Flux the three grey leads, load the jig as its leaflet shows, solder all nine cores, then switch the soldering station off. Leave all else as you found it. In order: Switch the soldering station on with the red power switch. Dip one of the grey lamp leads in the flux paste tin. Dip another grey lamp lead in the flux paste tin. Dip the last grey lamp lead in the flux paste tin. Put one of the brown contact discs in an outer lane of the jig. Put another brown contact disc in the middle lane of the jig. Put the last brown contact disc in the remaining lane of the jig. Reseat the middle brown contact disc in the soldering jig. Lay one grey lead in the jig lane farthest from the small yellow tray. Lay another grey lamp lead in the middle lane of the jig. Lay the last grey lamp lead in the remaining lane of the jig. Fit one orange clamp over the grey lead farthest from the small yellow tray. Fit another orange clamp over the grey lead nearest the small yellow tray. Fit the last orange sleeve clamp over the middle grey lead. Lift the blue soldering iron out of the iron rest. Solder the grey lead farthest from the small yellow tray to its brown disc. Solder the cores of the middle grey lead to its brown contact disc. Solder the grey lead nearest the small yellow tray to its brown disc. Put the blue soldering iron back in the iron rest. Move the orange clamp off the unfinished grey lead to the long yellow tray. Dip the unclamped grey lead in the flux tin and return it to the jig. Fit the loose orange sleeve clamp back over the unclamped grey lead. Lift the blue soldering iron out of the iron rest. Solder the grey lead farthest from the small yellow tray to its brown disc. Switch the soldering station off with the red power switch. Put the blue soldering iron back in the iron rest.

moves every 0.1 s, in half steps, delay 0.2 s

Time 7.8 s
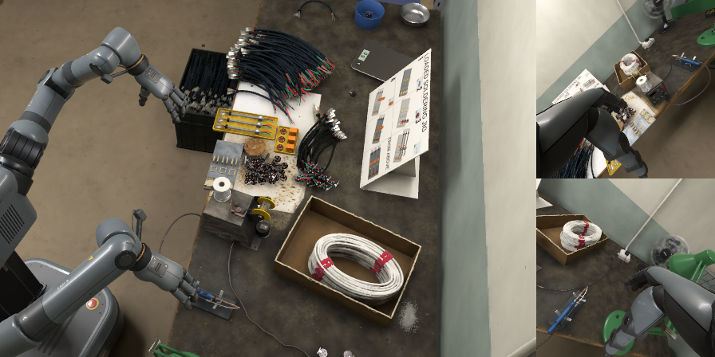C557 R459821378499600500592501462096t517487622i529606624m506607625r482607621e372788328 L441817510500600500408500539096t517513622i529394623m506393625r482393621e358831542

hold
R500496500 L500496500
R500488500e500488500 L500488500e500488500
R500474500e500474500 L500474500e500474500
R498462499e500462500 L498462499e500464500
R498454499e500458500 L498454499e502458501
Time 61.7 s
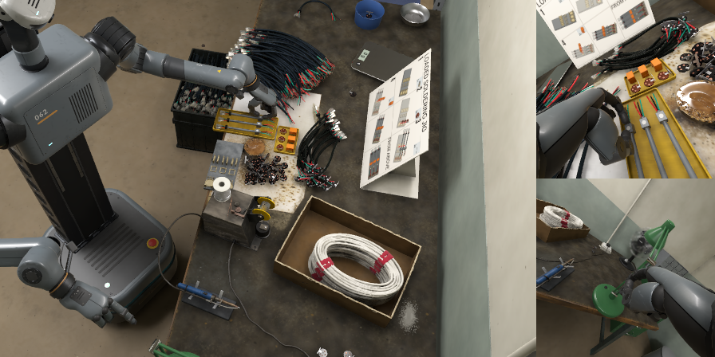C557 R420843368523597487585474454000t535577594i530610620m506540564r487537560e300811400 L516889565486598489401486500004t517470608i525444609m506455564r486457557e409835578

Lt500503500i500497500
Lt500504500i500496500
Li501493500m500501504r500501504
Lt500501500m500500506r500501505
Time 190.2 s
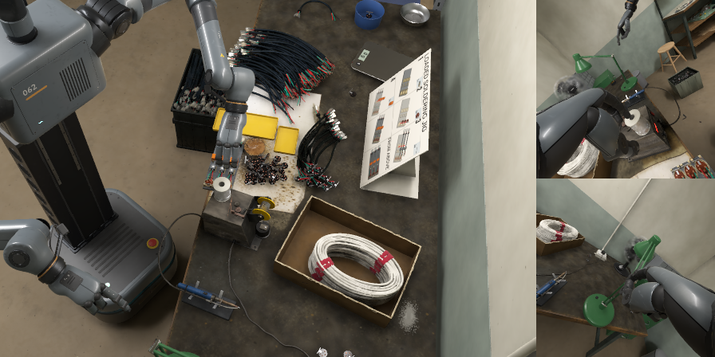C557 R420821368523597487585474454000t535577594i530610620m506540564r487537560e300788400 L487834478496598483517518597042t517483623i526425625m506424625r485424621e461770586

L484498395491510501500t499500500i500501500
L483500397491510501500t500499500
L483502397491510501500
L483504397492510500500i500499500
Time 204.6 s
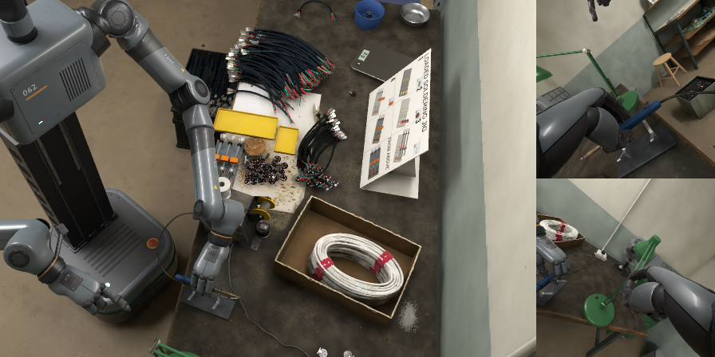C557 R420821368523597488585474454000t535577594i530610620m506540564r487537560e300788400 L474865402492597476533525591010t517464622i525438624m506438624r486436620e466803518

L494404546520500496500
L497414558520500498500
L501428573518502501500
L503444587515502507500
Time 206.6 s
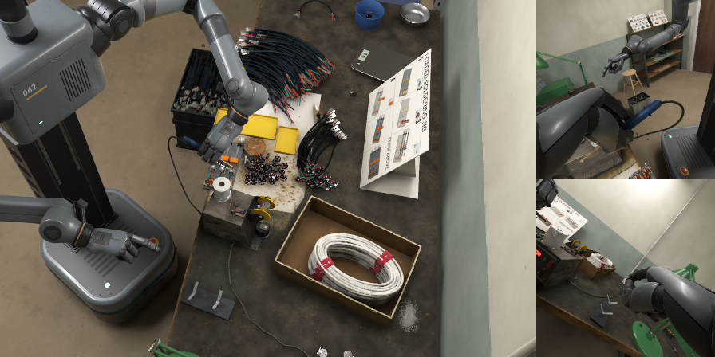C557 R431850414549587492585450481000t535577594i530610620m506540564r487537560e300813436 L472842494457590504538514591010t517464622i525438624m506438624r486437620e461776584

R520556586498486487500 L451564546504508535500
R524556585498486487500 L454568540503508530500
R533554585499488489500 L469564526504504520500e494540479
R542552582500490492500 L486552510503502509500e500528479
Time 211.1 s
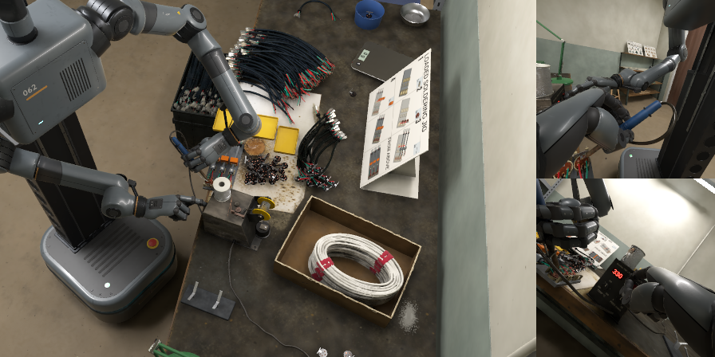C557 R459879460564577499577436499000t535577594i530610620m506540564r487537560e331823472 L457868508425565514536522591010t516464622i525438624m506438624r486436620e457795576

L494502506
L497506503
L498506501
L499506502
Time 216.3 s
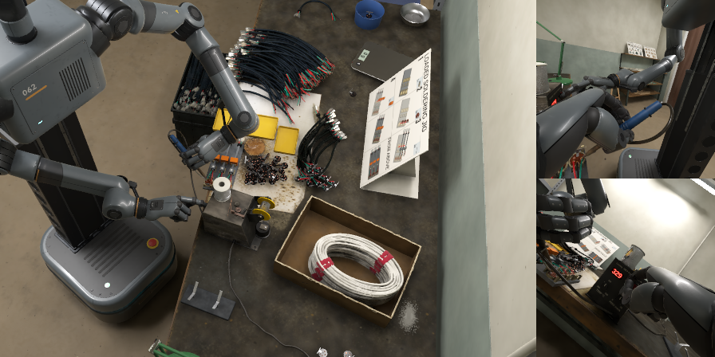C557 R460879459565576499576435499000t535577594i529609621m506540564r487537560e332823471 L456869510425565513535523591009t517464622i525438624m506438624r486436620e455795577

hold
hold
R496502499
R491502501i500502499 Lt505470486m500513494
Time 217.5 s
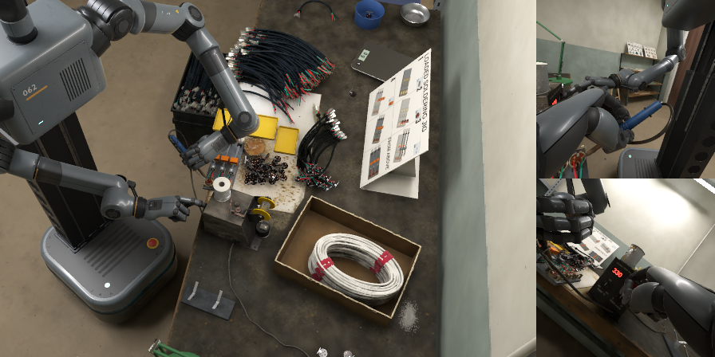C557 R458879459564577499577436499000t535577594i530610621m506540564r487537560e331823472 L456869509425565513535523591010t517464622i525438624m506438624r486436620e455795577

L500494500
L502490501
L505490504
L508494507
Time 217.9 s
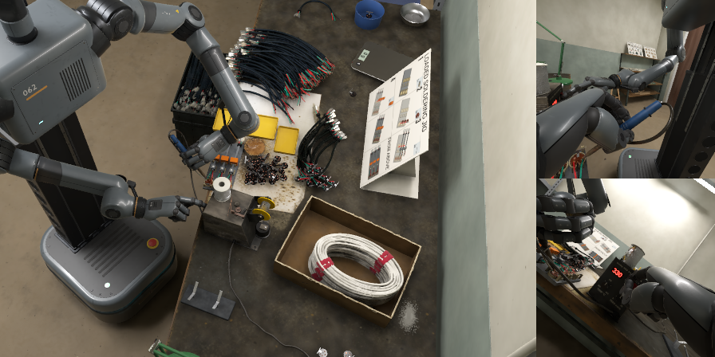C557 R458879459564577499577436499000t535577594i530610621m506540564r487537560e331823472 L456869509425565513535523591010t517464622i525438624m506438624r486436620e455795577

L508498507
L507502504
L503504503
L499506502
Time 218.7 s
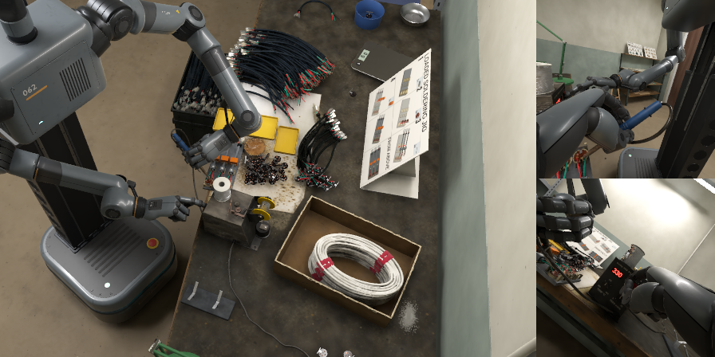C557 R458879459564577499577436499000t535577594i530610621m506540564r487537560e331823472 L458869511425565513535523591010t517464622i525438624m506438624r486436620e456795576

hold
hold
hold
L502498501
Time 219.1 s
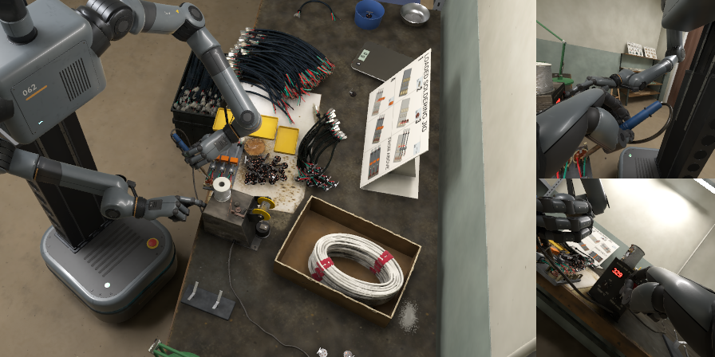C557 R458879459564577499577436499000t535577594i530610621m506540564r487537560e331823472 L458869511425565513535523591010t517464622i525438624m506438624r486436620e456795576

L502496499
hold
L501500498
L500502500
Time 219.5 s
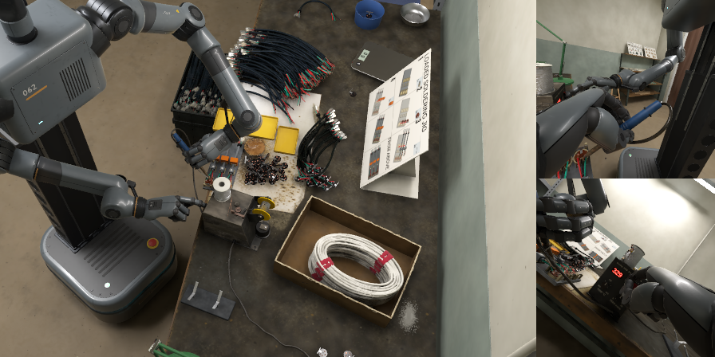C557 R458879459564577499577436499000t535577594i530610621m506540564r487537560e331823472 L458869510425565513535523591010t517464622i525438624m506438624r486436620e456795576

L498504499
hold
Lt504471486
hold
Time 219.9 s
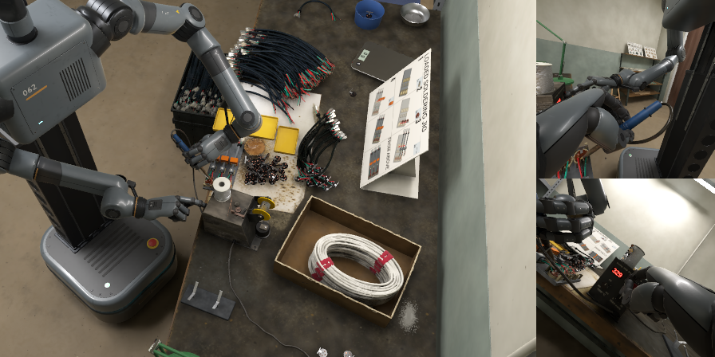C557 R458879459564577499577436499000t535577594i530610621m506540564r487537560e331823472 L458869510425565513535523591010t517464622i525438624m506438624r486436620e456795576

hold
hold
R505500497
R511500497e505504489
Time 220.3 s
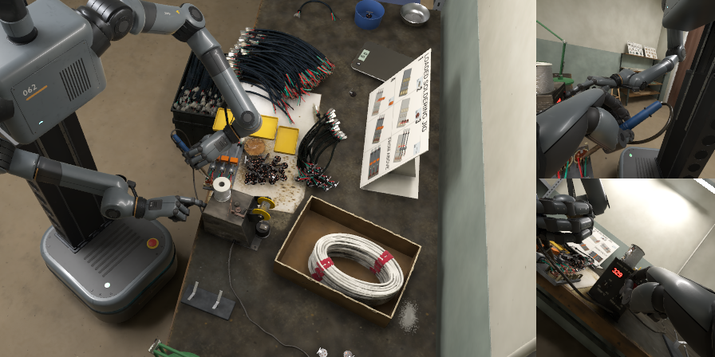C557 R458879459564577499577436499000t535577594i530610621m506540564r487537560e331823472 L458869510425565513535523591010t517464622i525438624m506438624r486436620e456795576

R509498497
hold
Ri500502499 L502500501
hold
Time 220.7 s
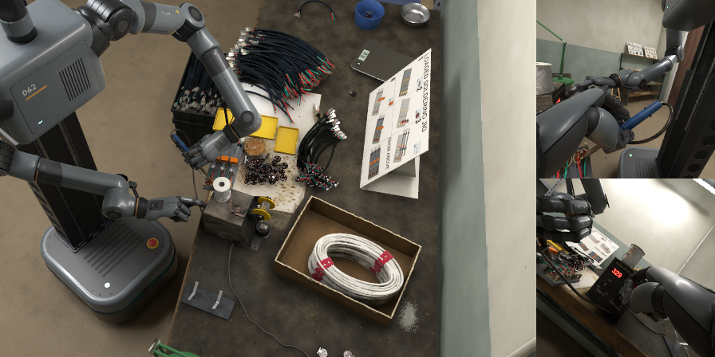C557 R459879459565576499576435499000t535577594i529608621m506540564r487537560e332823470 L458869510425565513535523591010t517464622i525438624m506438624r486436620e456795576

hold
Ri500503499
Ri500504499
Ri500504498
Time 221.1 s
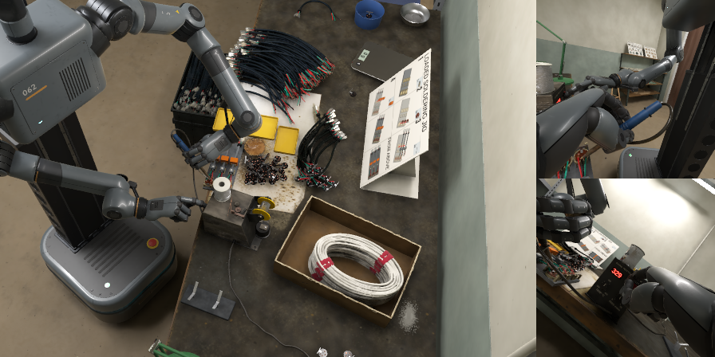C557 R460879459565576499576435499000t535577594i529608621m506540564r487537560e332823470 L458869510425565513535523591010t517464622i525438624m506438624r486436620e456795576

hold
R502500499i500504498
R498500501
R493500502
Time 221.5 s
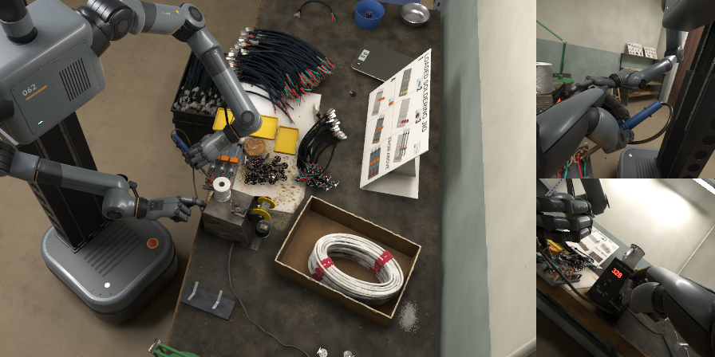C557 R459879459565576499576435499000t535577594i529609621m506540564r487537560e332823470 L458869510425565513535523591010t517464622i525438624m506438624r486436620e456795576

R493500502
Ri500501500
Ri500499501
Ri500498501
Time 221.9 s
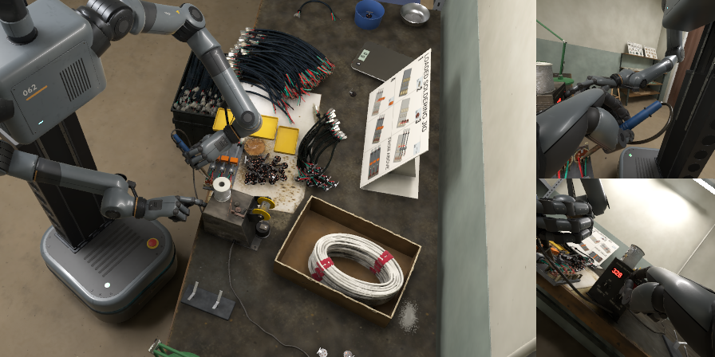C557 R458879459564577499577436499000t535577594i530612619m506540564r487537560e331823471 L458869510425565513535523591010t517464622i525438624m506438624r486436620e456795576

hold
hold
hold
hold
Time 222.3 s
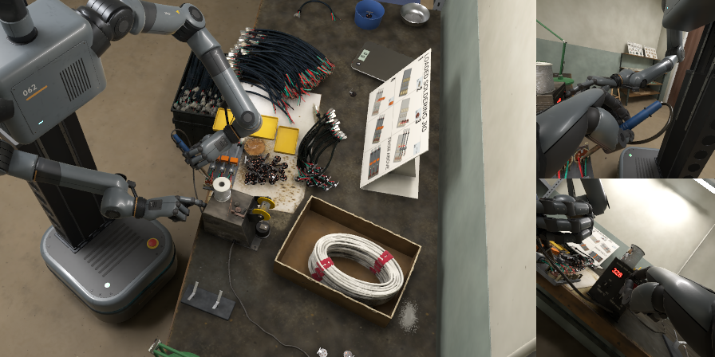C557 R458879459564577499577436499000t535577594i530610620m506540564r487537560e331823471 L458869510425565513535523591010t517464622i525438624m506438624r486436620e456795576

L499496502
L500490500
L503490497
L508494494
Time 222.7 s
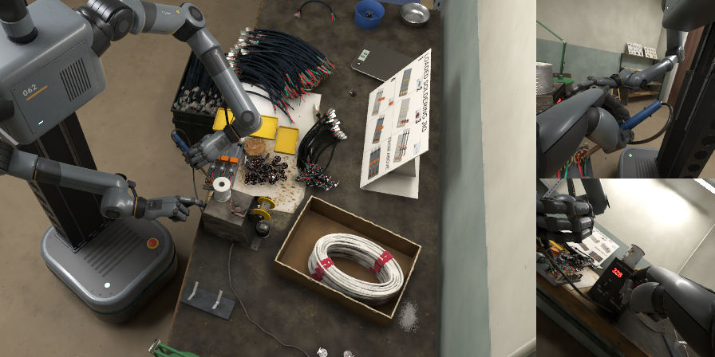C557 R458879459564577499577436499000t535577594i530610620m506540564r487537560e331823471 L458868510425565513535523591010t517464622i525438624m506438624r486436620e456795577

L508498494
L506502494
L503504497
L501506498
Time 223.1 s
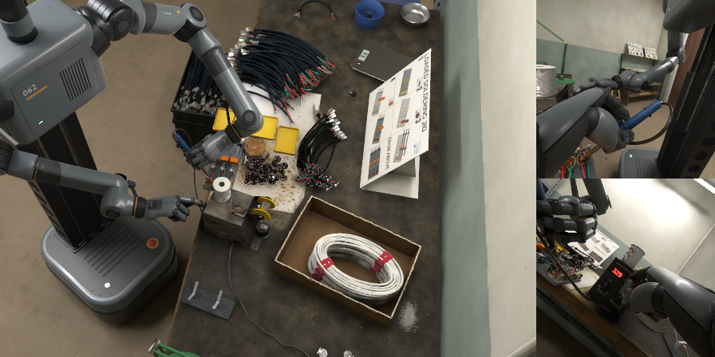C557 R458879459564577499577436499000t535577594i530610620m506540564r487537560e331823471 L459868509425564513535522591010t517464622i525438624m506438624r486436620e457795575

L500506500
L500504500
hold
hold
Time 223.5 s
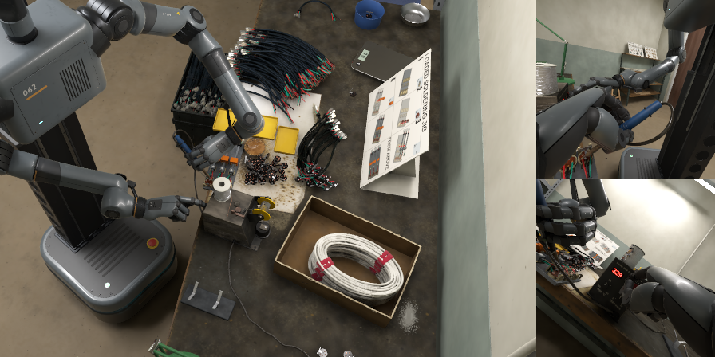C557 R458879459564577499577436499000t535577594i530610620m506540564r487537560e331823471 L460869509425565513535523591010t517464622i525438624m506438624r486436620e457796575

hold
hold
hold
L498498499
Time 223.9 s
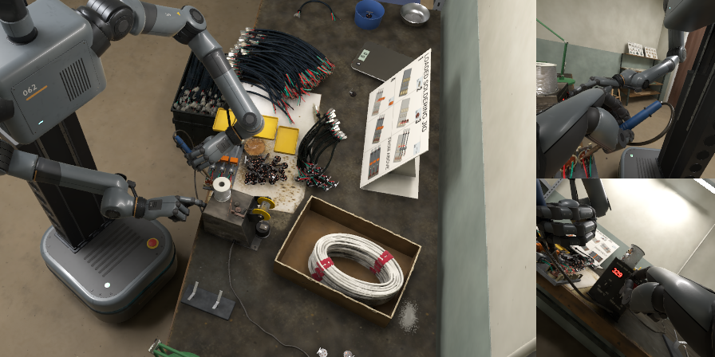C557 R458879459564577499577436499000t535577594i530610620m506540564r487537560e331823471 L460869509425565513535523591010t517464622i525438624m506438624r486436620e457796575

L498496499
hold
L498500499
L498502499
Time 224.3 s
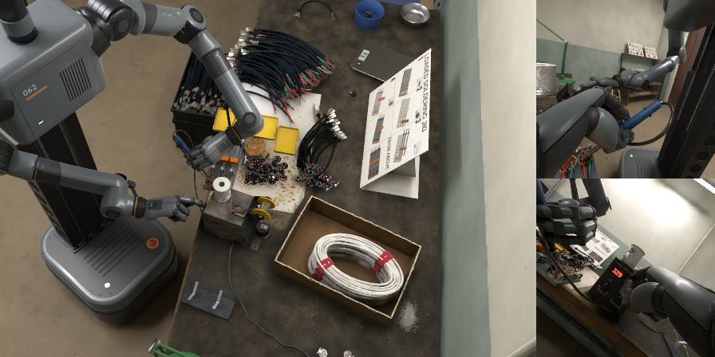C557 R458879459564577499577436499000t535577594i530610620m506540564r487537560e331823471 L459869509425565513535522591010t517464622i525438624m506438624r486436620e457796575

L498504499
hold
hold
hold
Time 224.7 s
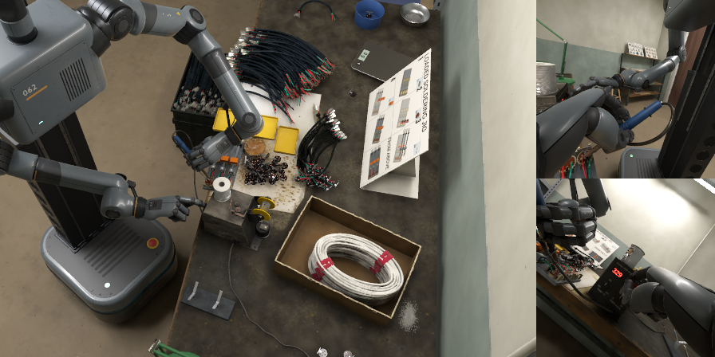C557 R458879459564577499577436499000t535577594i530610620m506540564r487537560e331823471 L459869508425565513535523591010t517464622i525438624m506438624r486436620e457796575

hold
hold
L500490500t504471487m500513493r500505498
L499482496
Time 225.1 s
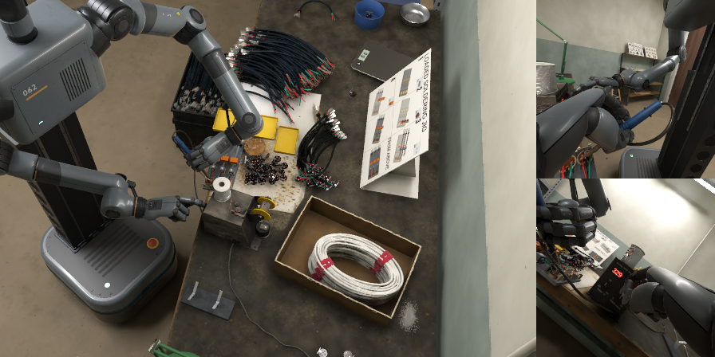C557 R458879459564577499577436499000t535577594i530610620m506540564r487537560e331823471 L459869508425565513535523591010t517464622i525438624m506438624r486436620e457796575

L499482489
L501488484r499504499
L502494486
hold
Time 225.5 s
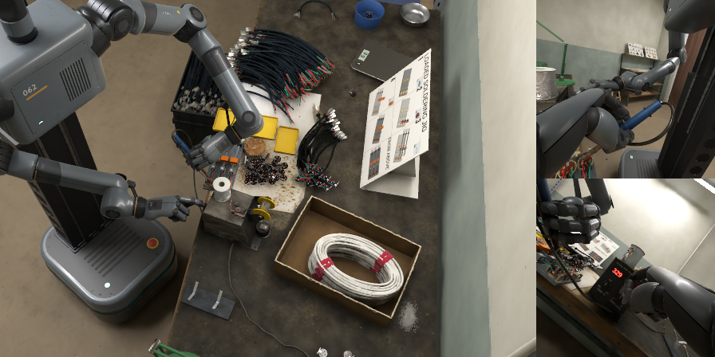C557 R458879459564577499577436499000t535577594i530610620m506540564r487537560e331823471 L459866506425565513535522591010t517465622i525439624m506438624r486436620e457795575

hold
hold
hold
L491500510
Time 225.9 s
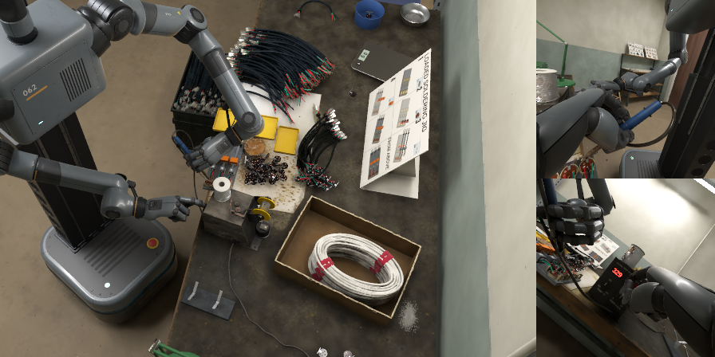C557 R458879459564577499577436499000t535577594i530610620m506540564r487537560e331823471 L459866506425564513535522591010t517465622i525439624m506438624r486436620e457795575

L482502518e495488517
L480506519
L485510514
L491512508
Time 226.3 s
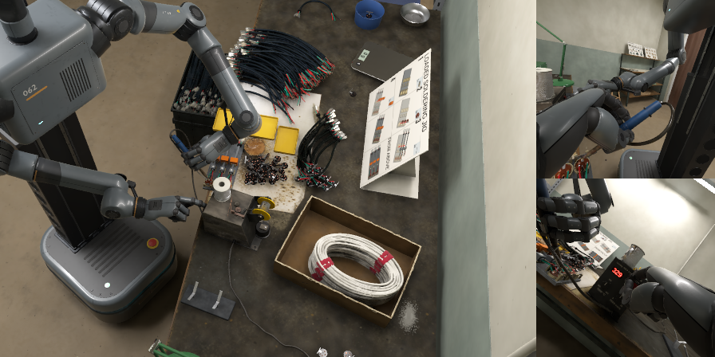C557 R458879459564577499577436499000t535577594i530610620m506540564r487537560e331823471 L456867508425565513535523591010t516465622i525439624m506438624r486436620e456794577

L497510503
L500506500
L502506501
hold
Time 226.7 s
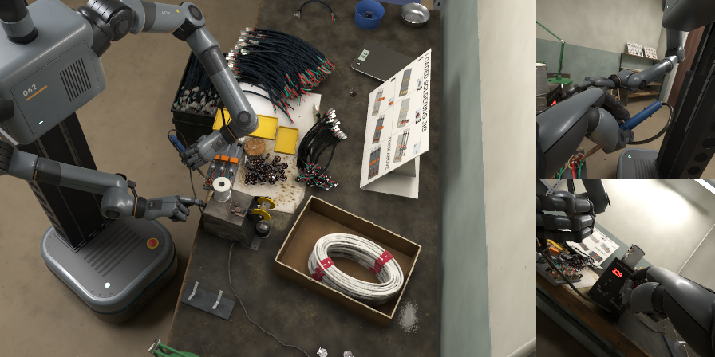C557 R458879459564577499577436499000t535577594i530610620m506540564r487537560e331823471 L455869509425564513535523591010t517465622i525439624m506438624r486436620e456795577

L502502501
hold
hold
hold
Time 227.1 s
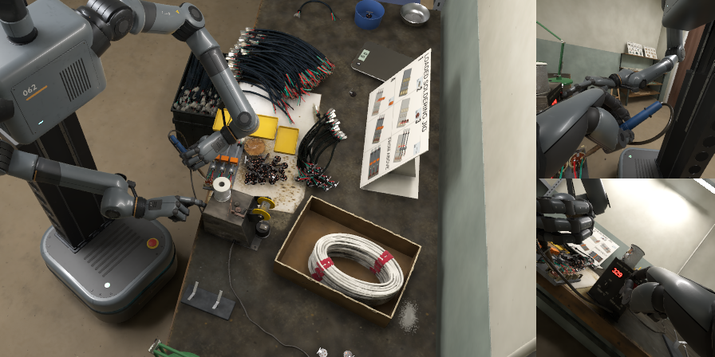C557 R458879459564577499577436499000t535577594i530610620m506540564r487537560e331823471 L456870509425565513535523591010t516465622i525439624m506438624r486436620e456795577

hold
hold
L500496500
L500492500
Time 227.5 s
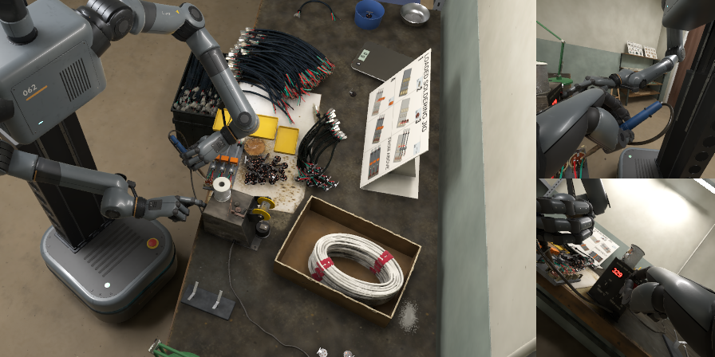C557 R458879459564577499577436499000t535577594i530610620m506540564r487537560e331823471 L456870509425565513535523591010t516465622i525439624m506438624r486436620e456795577

L499490496
L499492491
L499498491
L499502491
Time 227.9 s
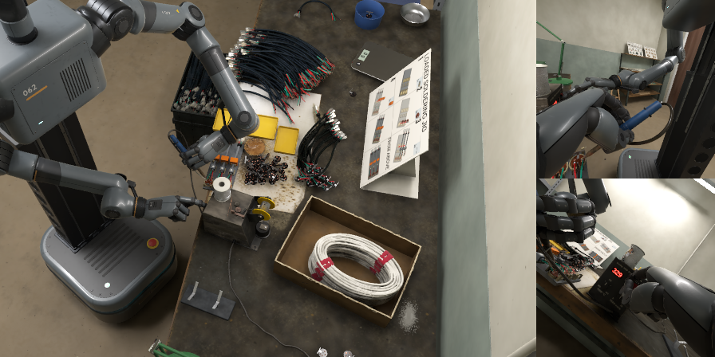C557 R458879459564577499577436499000t535577594i530610620m506540564r487537560e331823471 L456868508425565513535522591010t516465622i525439624m506438624r486436620e456795577

hold
L499502498
hold
hold
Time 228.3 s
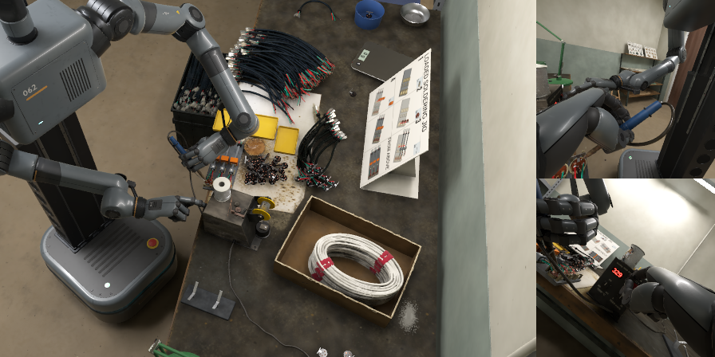C557 R458879459564577499577436499000t535577594i530610620m506540564r487537560e331823471 L455869507425564513535522591010t517465622i525439624m506438624r486436620e456795576

hold
hold
L500500500
L500502500
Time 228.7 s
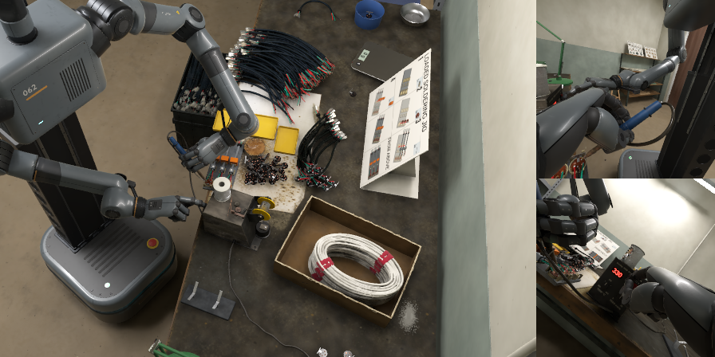C557 R458879459564577499577436499000t535577594i530610620m506540564r487537560e331823471 L455869507425564513535523591010t517465622i525439624m506438624r486436620e456795576

hold
L500502500
hold
L499502502
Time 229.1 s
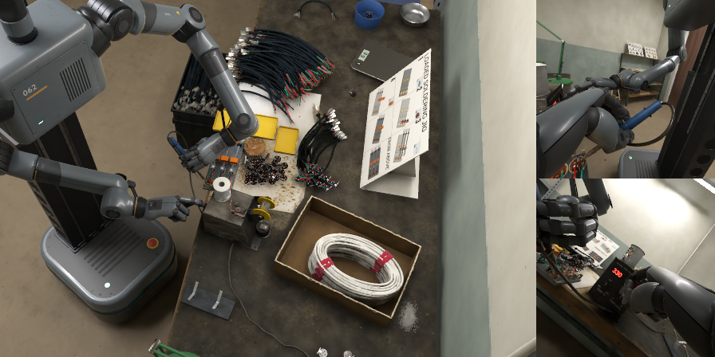C557 R458879459564577499577436499000t535577594i530610620m506540564r487537560e331823471 L455869507425564513535523591010t517465622i525439624m506438624r486436620e456796576

hold
L500502500
L500502500
L500502500
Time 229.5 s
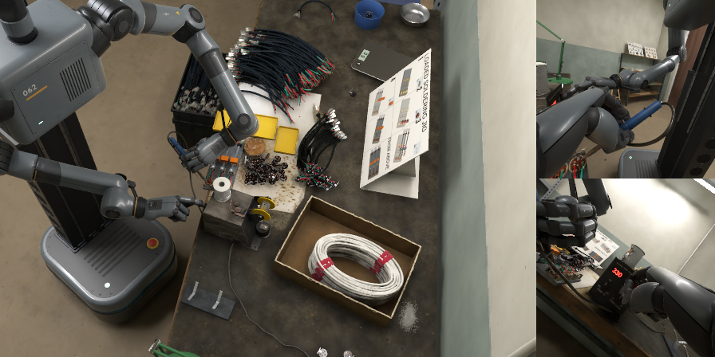C557 R458879459564577499577436499000t535577594i530610620m506540564r487537560e331823471 L455870507425564513535523591010t517465622i525439624m506438624r486436620e456796576

L500502500
L500502500
L500502500
L500500500
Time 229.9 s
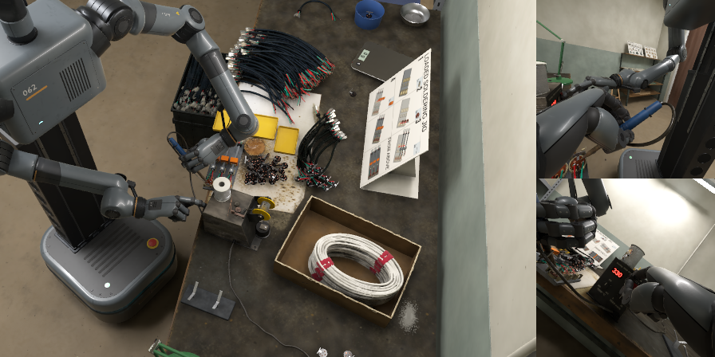C557 R458879459564577499577436499000t535577594i530610620m506540564r487537560e331823471 L455870507425565513535523591010t517465622i525439624m506438624r486436620e456796575

hold
hold
hold
hold
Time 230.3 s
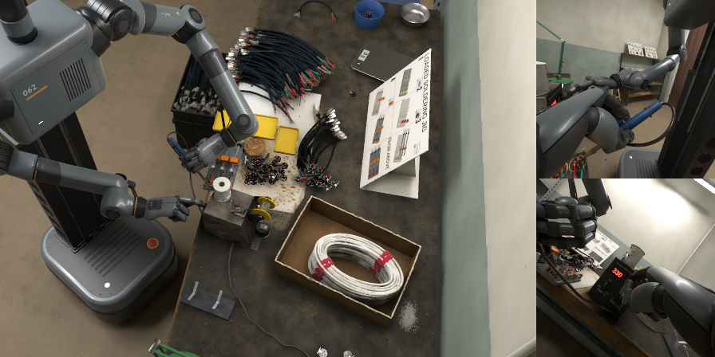C557 R458879459564577499577436499000t535577594i530610620m506540564r487537560e331823471 L455870507425565513535523591010t517465622i525439624m506438624r486436620e456796576

hold
hold
hold
Re495502490
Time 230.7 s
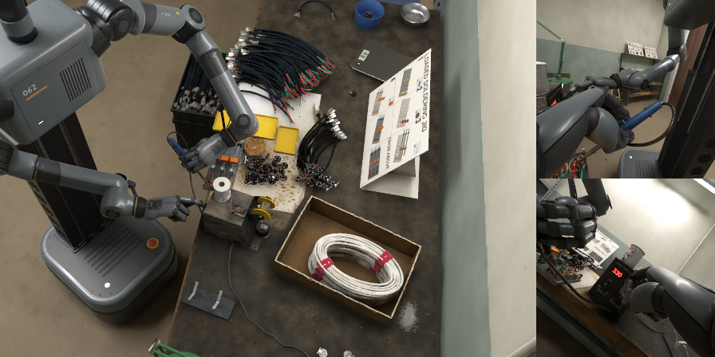C557 R458879459564577499577436499000t535577594i530610620m506540564r487537560e331823471 L455870507425565513535523591010t517465622i525439624m506438624r486436620e456796576

hold
Re494502486
hold
hold
